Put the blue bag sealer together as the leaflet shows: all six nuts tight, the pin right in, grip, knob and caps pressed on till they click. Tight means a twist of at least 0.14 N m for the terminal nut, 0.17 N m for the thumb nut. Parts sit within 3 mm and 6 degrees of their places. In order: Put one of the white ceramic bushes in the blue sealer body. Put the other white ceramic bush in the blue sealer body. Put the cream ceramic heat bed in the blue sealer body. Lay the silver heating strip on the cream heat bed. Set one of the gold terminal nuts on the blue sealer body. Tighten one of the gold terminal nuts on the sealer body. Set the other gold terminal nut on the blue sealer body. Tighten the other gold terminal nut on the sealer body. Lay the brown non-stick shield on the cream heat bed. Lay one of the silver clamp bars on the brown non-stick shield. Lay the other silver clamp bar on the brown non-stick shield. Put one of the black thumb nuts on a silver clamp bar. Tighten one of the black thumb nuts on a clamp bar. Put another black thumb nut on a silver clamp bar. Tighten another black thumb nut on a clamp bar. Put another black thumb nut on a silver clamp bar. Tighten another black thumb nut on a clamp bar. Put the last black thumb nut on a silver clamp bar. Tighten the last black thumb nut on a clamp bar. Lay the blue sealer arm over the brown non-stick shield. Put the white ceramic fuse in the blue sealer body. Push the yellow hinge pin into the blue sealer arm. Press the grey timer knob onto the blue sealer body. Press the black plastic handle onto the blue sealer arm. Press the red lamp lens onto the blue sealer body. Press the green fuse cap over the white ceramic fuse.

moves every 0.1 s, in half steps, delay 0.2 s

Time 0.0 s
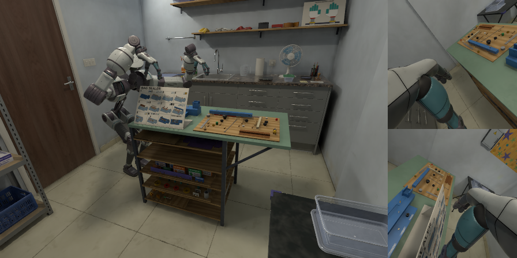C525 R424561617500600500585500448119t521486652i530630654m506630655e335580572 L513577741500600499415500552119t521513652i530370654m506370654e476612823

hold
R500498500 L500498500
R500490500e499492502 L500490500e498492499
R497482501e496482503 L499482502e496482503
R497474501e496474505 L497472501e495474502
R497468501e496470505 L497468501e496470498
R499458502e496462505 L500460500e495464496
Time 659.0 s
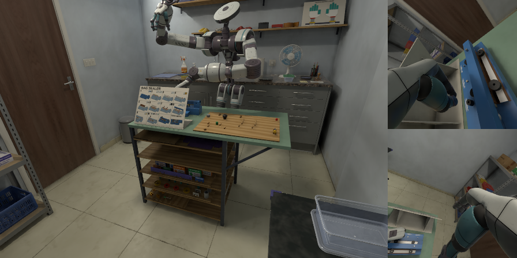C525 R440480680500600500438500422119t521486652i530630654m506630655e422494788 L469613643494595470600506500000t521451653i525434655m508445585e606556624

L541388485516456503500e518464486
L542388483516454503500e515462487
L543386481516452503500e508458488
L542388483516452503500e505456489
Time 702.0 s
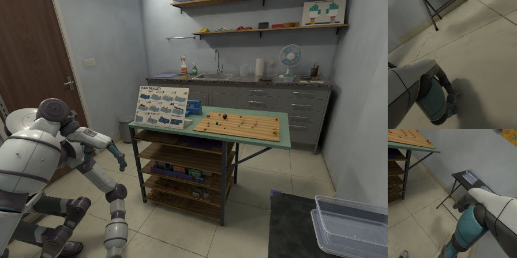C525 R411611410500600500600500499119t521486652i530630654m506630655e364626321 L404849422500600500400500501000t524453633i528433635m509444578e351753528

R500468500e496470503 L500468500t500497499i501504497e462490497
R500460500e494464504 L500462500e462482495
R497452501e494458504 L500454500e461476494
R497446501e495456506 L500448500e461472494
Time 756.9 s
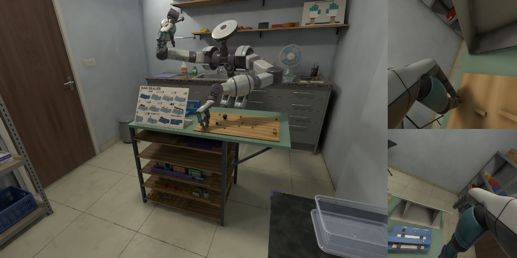C525 R448511680501600500439501421119t521486652i530630654m506630655e419529779 L514637561510595471588505548000t522454653i525432655m509445592e643568612

Lm500500496
Lm500500496
Lt500496499i500504499m500500498
Lt500499500i500501500m500500501
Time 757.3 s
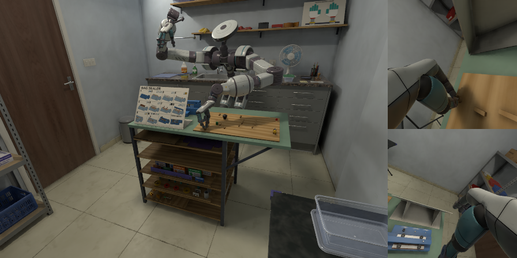C525 R448511680501600500439501421119t521486652i530630654m506630655e419529779 L514637561510595471588505548000t522453653i525432654m509446586e643568612

Lt500501500i501500500m500500503
Li500499500
Lt500501500
Lt500501500i499499500
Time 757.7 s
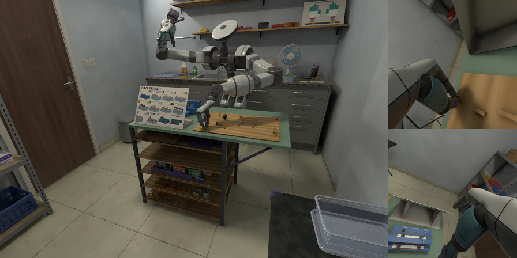C525 R448511680501600500439501421119t521486652i530630654m506630655e419529779 L514637561510595471588505548000t521455653i525431655m509446587e643568612

Lt500503500i499497500
Lt500506500i499493500m500500501
Lm500500503
Li499495500
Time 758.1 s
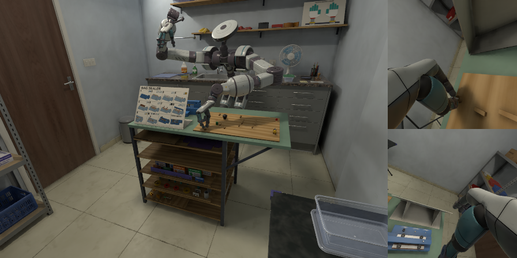C525 R448511680501600500439501421119t521486652i530630654m506630655e419529779 L514637561510595471588505548000t521457653i524429655m509446588e643568612

Lm500500503
Lm500500502
hold
Lm500500501
hold
L501500498
L502500496
hold
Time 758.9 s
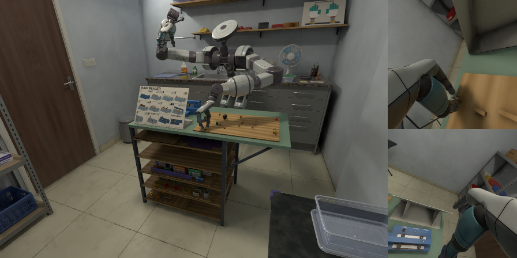C525 R448511680501600500439501421119t521486652i530630654m506630655e419529779 L514637561510595471588505548006t521461653i523422655m509446593e643568612

hold
hold
L499500502t500498500i500503500
L498498504t500496500i501505500
L498498504
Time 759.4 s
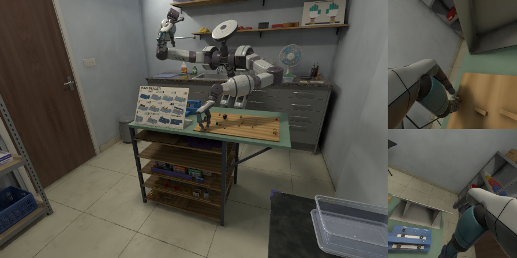C525 R448511680501600500439501421119t521486652i530630654m506630655e419529779 L515637560510595471588505548006t521461653i523422655m509446593e643568612

Lt500497500i501505500
Lt500497500i500504500
Lt500497500i500505500
Lt500497500i501505500
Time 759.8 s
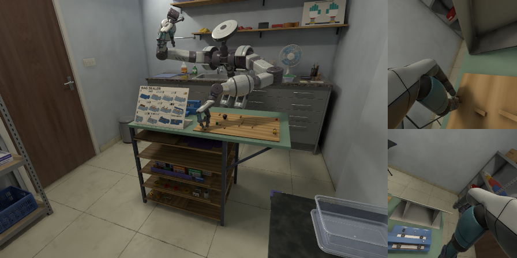C525 R448511680501600500439501421119t521486652i530630654m506630655e419529779 L514636561510595471588505548000t522457653i524428655m509446593e643568612

Lt500497500i501505500
Lt500498500i500503499
Lt501495498i501506497m500500497
Lt501492497i501507497m500501496
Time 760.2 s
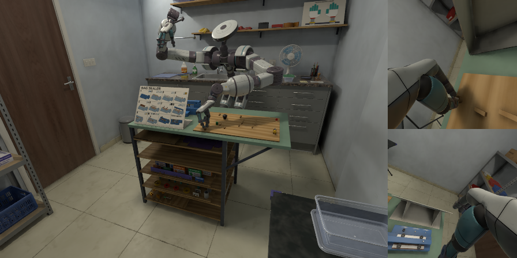C525 R448511680501600500439501421119t521486652i530630654m506630655e419529779 L514636561510595471588505548000t522455653i525432656m509446593e643568612

Lm500500496
Lt500492498i501508498m500500496
Lm500500496
Lt501493498m500500496
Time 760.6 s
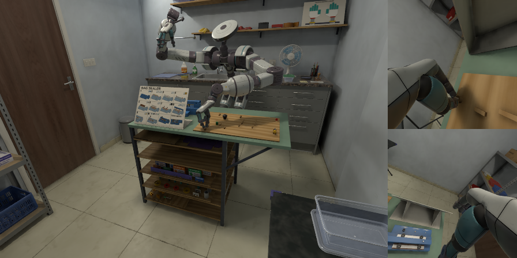C525 R448511680501600500439501421119t521486652i530630654m506630655e419529779 L514636561510595471588505548000t522454652i525432655m509446588e643568612

hold
Lm500500496
L500494500
L500486500m500500496
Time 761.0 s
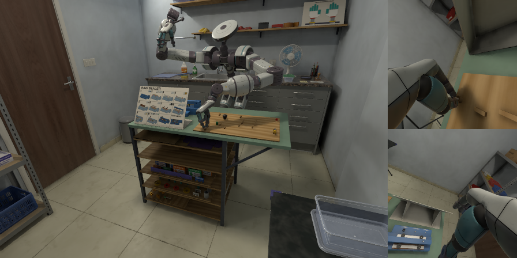C525 R448511680501600500439501421119t521486652i530630654m506630655e419529779 L514636561510595471588505548000t521454653i525432655m509446584e643568612

L500482500
L502484501m500499498
L502486501
L500486500
